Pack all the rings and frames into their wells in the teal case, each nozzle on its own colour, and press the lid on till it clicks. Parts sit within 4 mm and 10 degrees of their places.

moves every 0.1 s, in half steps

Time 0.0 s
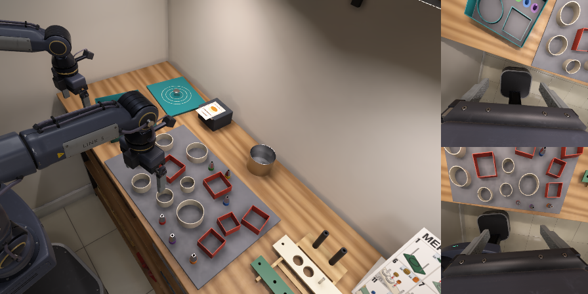C547 R467663368500600500579500439110e411597314 L395672446500600500580500440110e323601419

R498498499 L498498499
R498492499 L498492499
R497478500e502482501 L498478499e500482500
R496462499e500464500 L497462498e500464500
R497452498e500454500 L496452499e500454500
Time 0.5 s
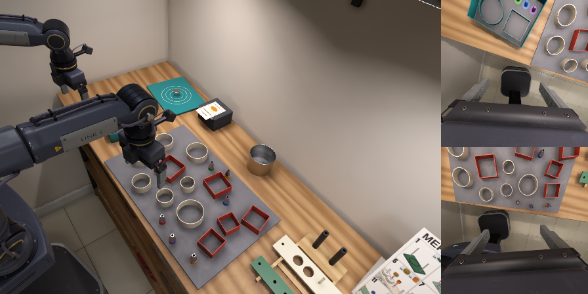C547 R467657368500600500579500439110e411594313 L395667446500600500580500440110e323598419

R497454498e500456503 L496456499e502458501
R498460499e500456503 L497462500e502458501
R497478500e500470503 L498478499e503472502
L498494499
hold
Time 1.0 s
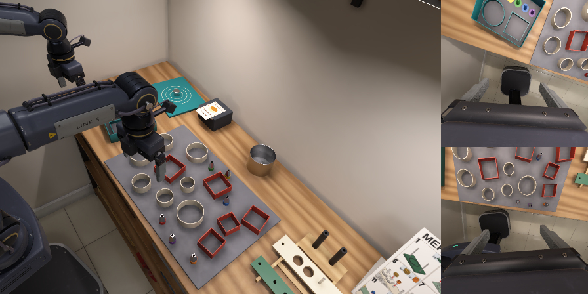C547 R467651368500600500579500439110e411585314 L395661446500600500580500440110e323589419

hold
hold
hold
B502500505
B506500516
B512500531
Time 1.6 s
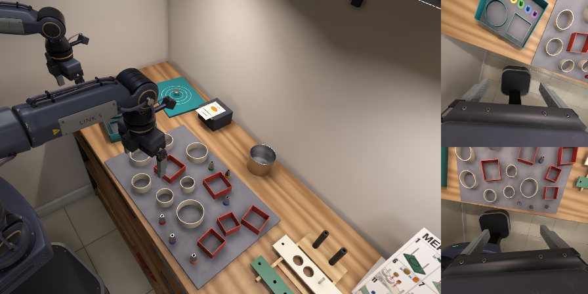C547 R467651373500600500581500442110e412585316 L393661448500600500581500442110e322590420

B518501544
B523501557
B526502566
B528502571
B530502576
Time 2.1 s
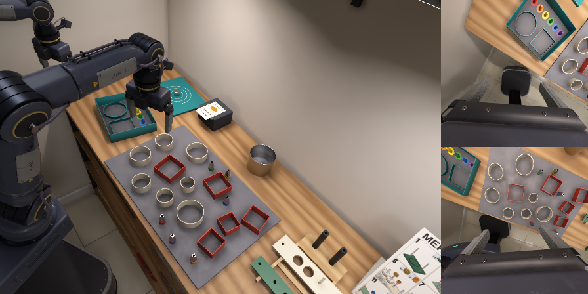C547 R464651413500600500592500461110e422585343 L375661470500600500592500462110e312590425

B529502575
B529502574
B526502567
B522502558
B518501546
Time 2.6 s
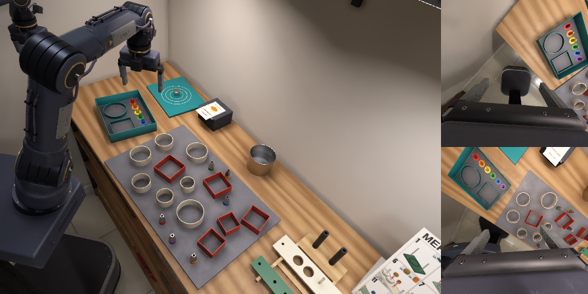C547 R450651453500600500599500484110e426585376 L350661488500600500599500485110e299589429

B512500531
B507500517
hold
hold
hold
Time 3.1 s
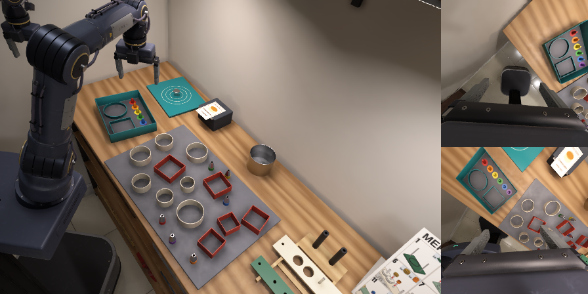C547 R447651460500600500599500489110e426585384 L345661490500600500599500489110e296589429

hold
hold
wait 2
E497500
E480502
E449505
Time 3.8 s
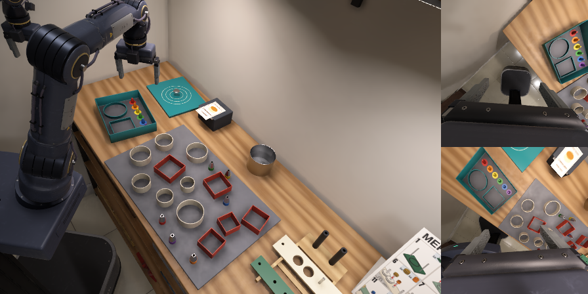C547 R447651460500600500599500489110e426585385 L345661490500600500599500489110e296590430

E415509
E389511
E378512
E385511
E410509
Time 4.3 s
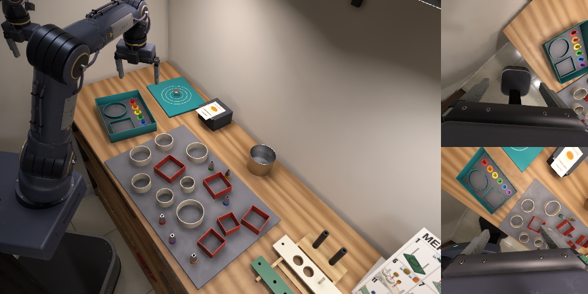C547 R447651460500600500599500489110e426585385 L345661490500600500599500489110e296590430

hold
hold
hold
hold
hold
hold
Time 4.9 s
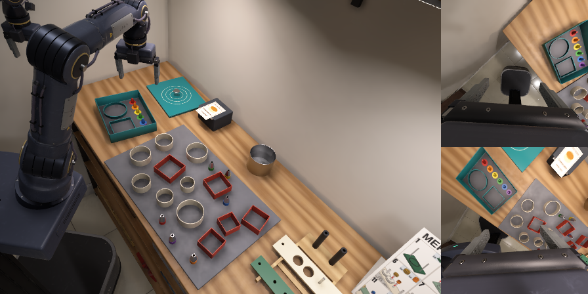C547 R447651460500600500599500489110e426585385 L345661490500600500599500489110e296590430

hold
R505508489500500500460
R514518480500500500460
R529534465500504500460
R539546454500506500500
R547558445500508500461
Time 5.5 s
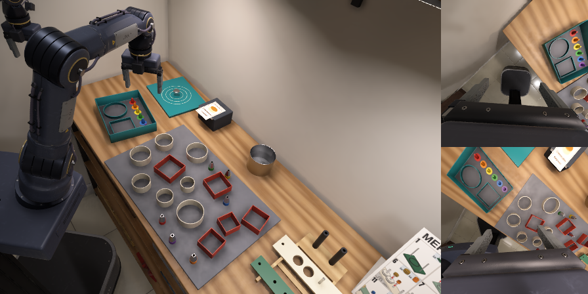C547 R452658454500600500599500487092e427585381 L345661490500600500599500489110e296590430

R554564439500508500500
R555566437501508498500
R554566439501510498500
R553566436500510500500
R555566437500510500500
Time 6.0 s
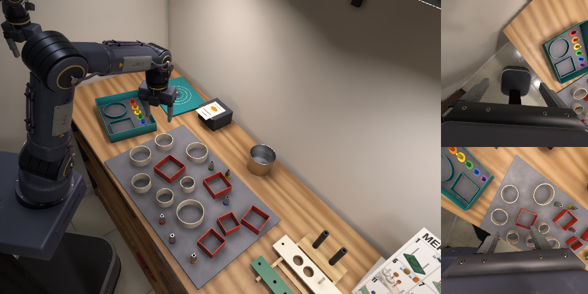C547 R467676438499600500598501478067e427586378 L345661490500600500599500489110e296590430

R555566437501508498500
R556568435501508498500
R553566436500510500500
R554566439500510500500
R555566437501510498500
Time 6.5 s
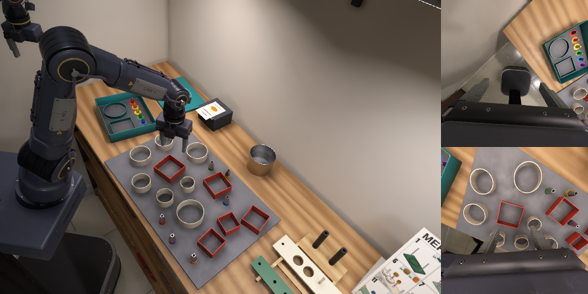C547 R482694422499600500595501470067e430587388 L345661490500600500599500489110e296590430

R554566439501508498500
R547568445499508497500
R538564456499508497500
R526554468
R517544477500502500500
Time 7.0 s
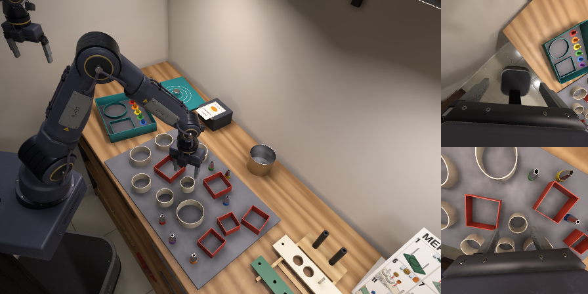C547 R493711409500600500593500464067e441594399 L345661490500600500599500489110e296590430

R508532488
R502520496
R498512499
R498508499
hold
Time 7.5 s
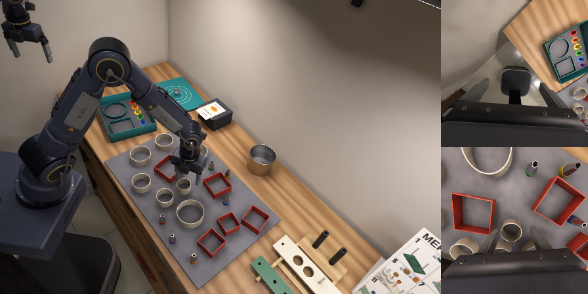C547 R495717408500600500593500464067e445598402 L345661490500600500599500489110e296590430

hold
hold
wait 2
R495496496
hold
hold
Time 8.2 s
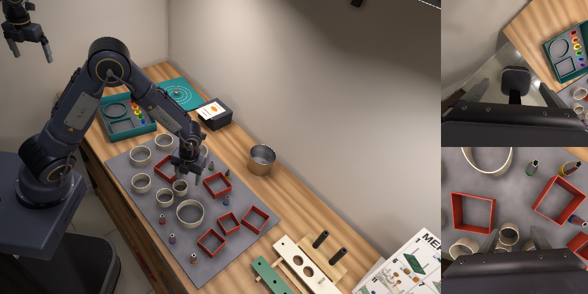C547 R494717407500600500593500464067e445598402 L345661490500600500599500489110e296590430

hold
R491486496500500500497
R484476491
R473480481503500499500
R465494475
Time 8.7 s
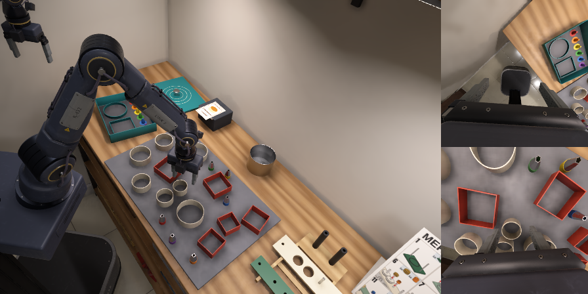C547 R491714405500600501593500464064e442595399 L345661490500600500599500489110e296590430

R470508480
R483514488
R494514495
R499508497
R498504499
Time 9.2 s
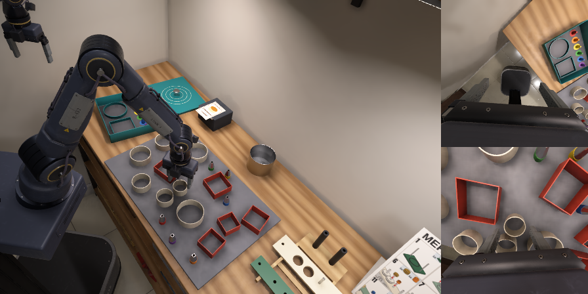C547 R488717403500600501593500464064e442595397 L345661490500600500599500489110e296590430

hold
hold
hold
R500508500
R500520500497500501500
R500530500
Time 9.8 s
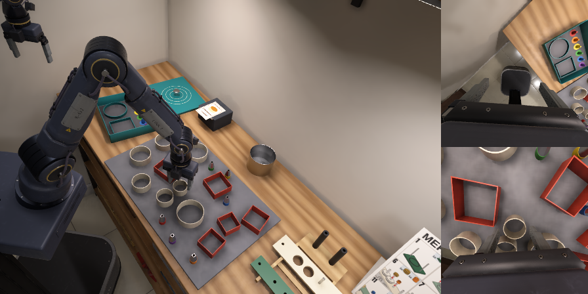C547 R488720403500600499593500464064e444596399 L345661490500600500599500489110e296590430

R500530500
R498522499
R496512498
R496506498
hold
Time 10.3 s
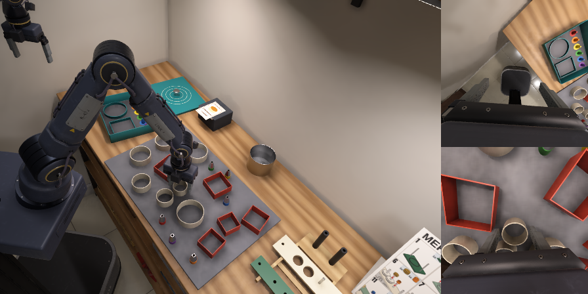C547 R488725404500600499593500464064e447599402 L345661490500600500599500489110e296590430

hold
hold
R499498497500500500484
hold
hold
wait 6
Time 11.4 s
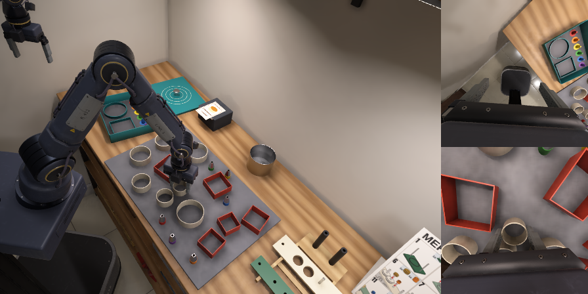C547 R488725403499600499593500464052e447600402 L345661490500600500599500489110e296590430

hold
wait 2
R498490499
R498476499
R498456499
R496436498
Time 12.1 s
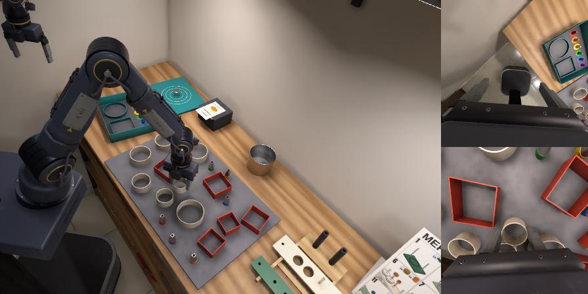C547 R488719404500600499593500464052e444597400 L345661490500600500599500489110e296590430

R491426505
R480434519
R464448541
R447464562
R435478576
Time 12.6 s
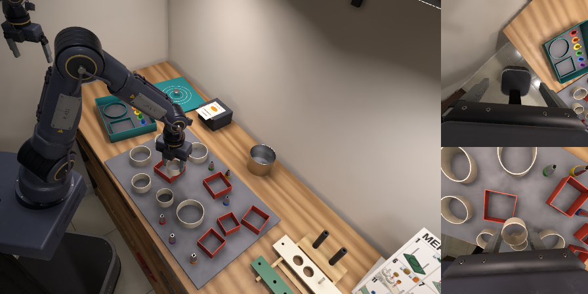C547 R480705414500600499593500464052e433589391 L345661490500600500599500489110e296590430

R430490580
R429496584
R429498582
R427498583
R427498583e480500539
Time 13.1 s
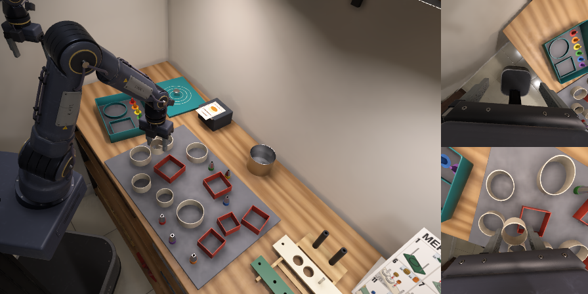C547 R462705436500600499593500464052e429588394 L345661490500600500599500489110e296590430

R427500583
R429498584
R429498582
R429498582
R430498580
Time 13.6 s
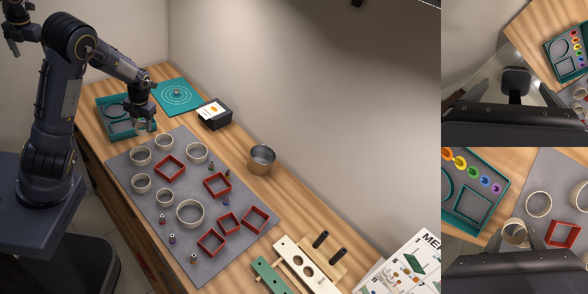C547 R444705458500600499593500464052e423589408 L345661490500600500599500489110e296590430

R429498582
R429498582
R429498582
R428498581
R428498581
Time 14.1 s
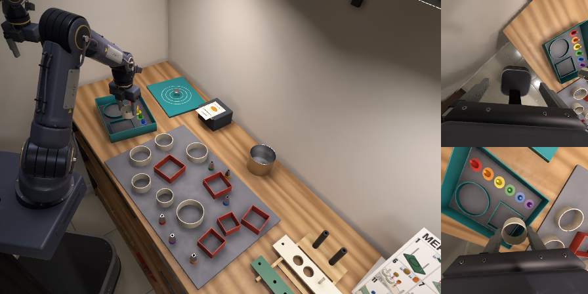C547 R425705481500600499593500464052e414593422 L345661490500600500599500489110e296590430

R429500584
R432500581
R434504577
R440512569
R449520558
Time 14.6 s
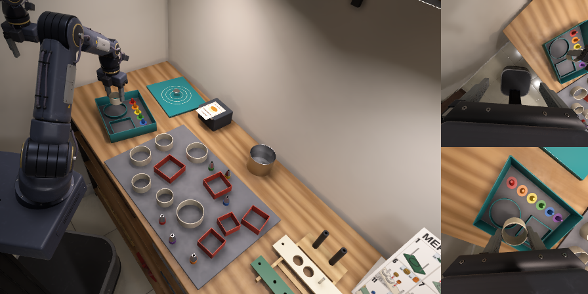C547 R409707501500600499593500464052e404602436 L345661490500600500599500489110e296590430

R463526542
R478528523
R491524509
R497516501
R500510500
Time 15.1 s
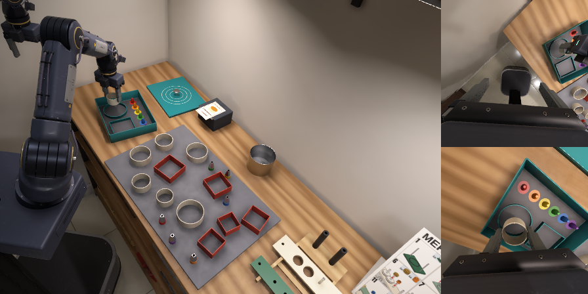C547 R405713506499600499593500464052e401608443 L345661490500600500599500489110e296590429

R501506498
hold
hold
hold
hold
hold
hold
R501498498
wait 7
R498508495501500498500
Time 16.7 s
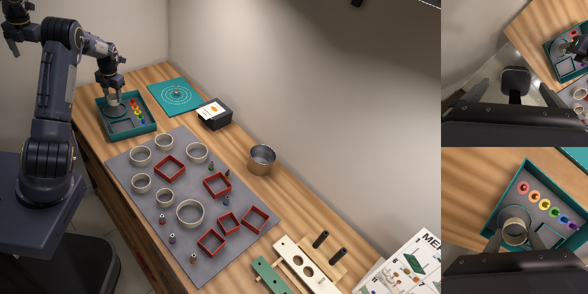C547 R405713506500600500593500464052e401608443 L345661490500600500599500489110e296590430

R499518493
R499526493
R500528496
R499530497
R498528499
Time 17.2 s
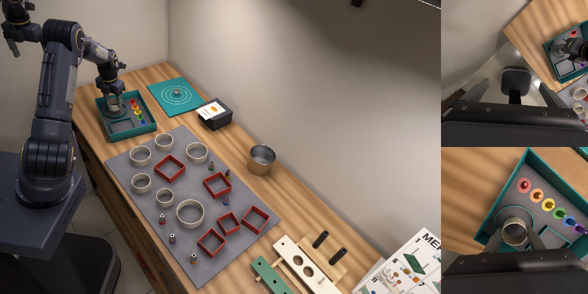C547 R405721505500600500593500464052e400611445 L345661490500600500599500489110e296590430

R498528499
R499526497
R501520498
R501512498
hold
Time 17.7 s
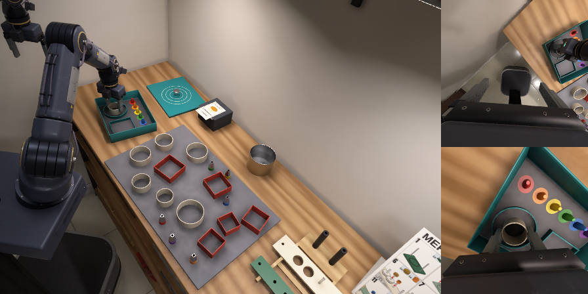C547 R405726505500600500593500464052e400614448 L345661490500600500599500489110e296590429

hold
hold
R499498497500500500522
hold
hold
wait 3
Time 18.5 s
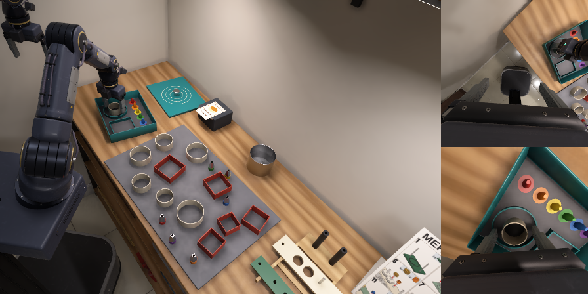C547 R405726505500600500593500464074e400614448 L345661490500600500599500489110e296590429

R501490498
R501476498
R502456496
R503436495
R512430479
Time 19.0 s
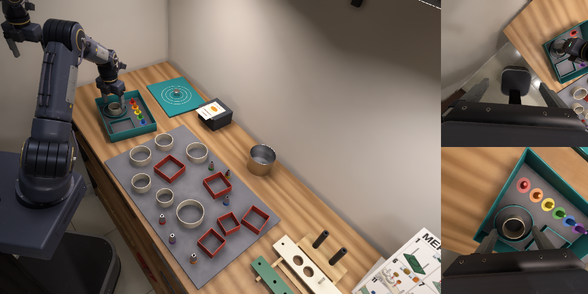C547 R405718505500600500593500464074e401609444 L345661490500600500599500489110e296590429

R526442453500502500500
R544460428500504500500
R555476413500506500500
R559490406500506500500
R560496402500508500500
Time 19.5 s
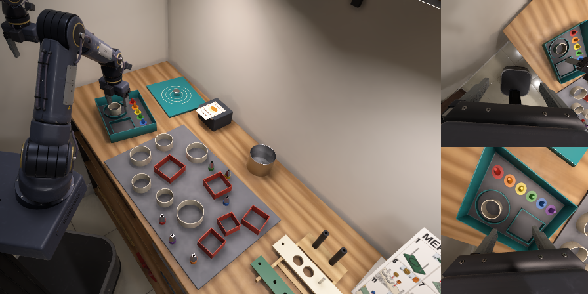C547 R416709487500600500592500460074e408597429 L345661490500600500599500489110e296590430

R561498400498508499500e529468445
R560500402498506499500e529474447
R561500400500506500500e533476443
R561498400500508500500
R561498400498508499500
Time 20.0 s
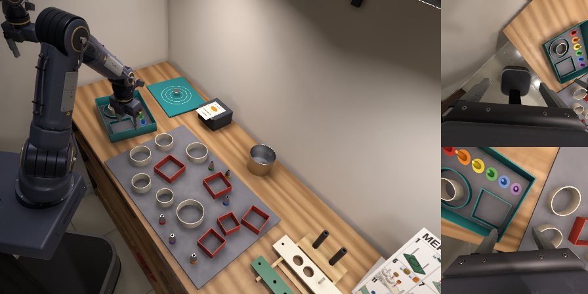C547 R432709461500600500589500454074e417589413 L345661490500600500599500489110e296590430

R561498400498506499500
R561498400500506500500
R561498400500506500500
R560500402498508499500
R561500400498508499500
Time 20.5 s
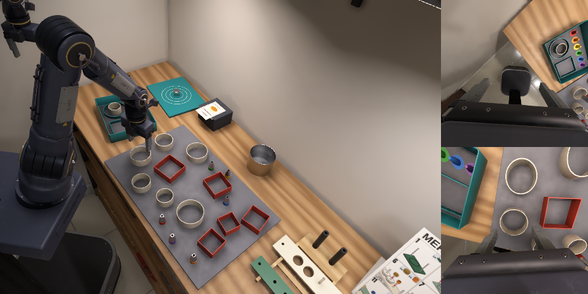C547 R448709435500600500586500449074e425586396 L345661490500600500599500489110e296590430

R559498404500506500500
R560498402501506498500
R560498402498506499500
R560500402498508499500
R560502407498508499500
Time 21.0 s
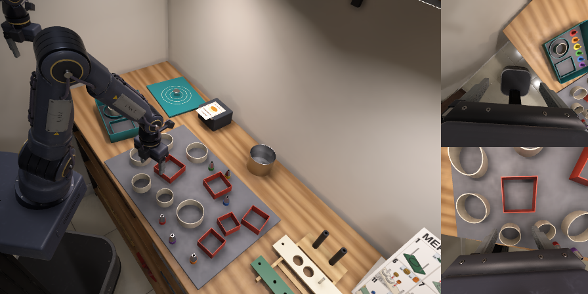C547 R464709410500600500583501444074e428586383 L345661490500600500599500489110e296590430

R555508409500506500500
R546516424500504500500
R536524442
R523526464
R511524481
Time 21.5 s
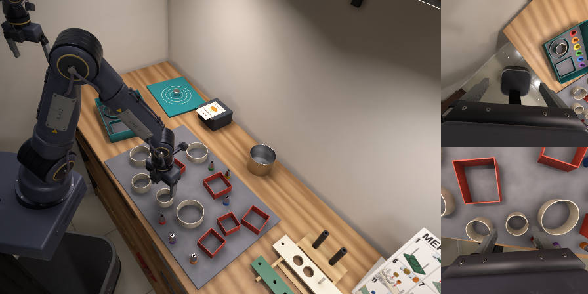C547 R475714393499600500581501441074e433589390 L345661490500600500599500489110e296590430

R502518490
R500512496
R498506499
R498502499
hold
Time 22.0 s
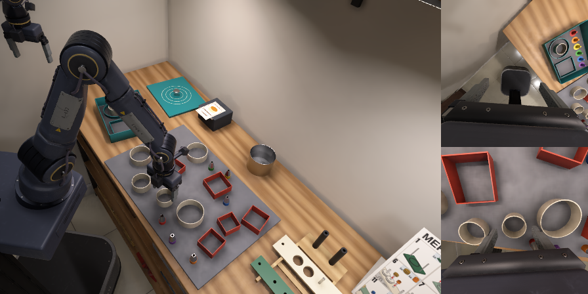C547 R476717392500600500581500441074e436591393 L345661490500600500599500489110e296590430

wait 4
R496498500
hold
hold
hold
R498510499501500498500
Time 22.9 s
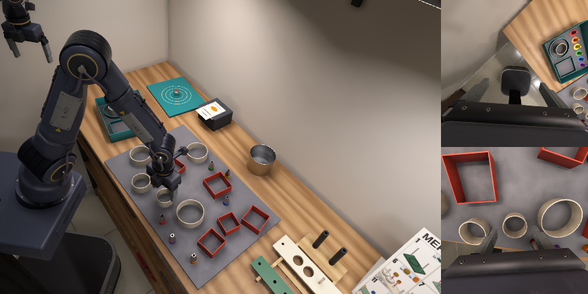C547 R475717392500600500581500441074e436590393 L345661490500600500599500489110e296590430

R498522499
R498530499
R498530499
R498522499
R496514498
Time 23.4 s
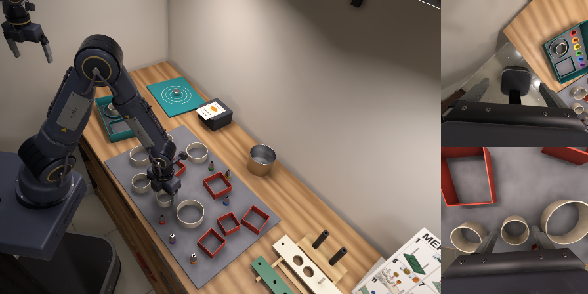C547 R475724392500600500581500441074e442594397 L345661490500600500599500489110e296590430

hold
R498500499
hold
hold
R499498497500502500481
hold
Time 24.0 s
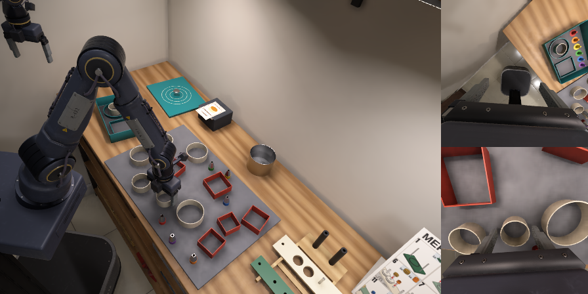C547 R476725392500600500580500441074e442595397 L345661490500600500599500489110e296590430

hold
hold
hold
hold
R496496498
R496484498
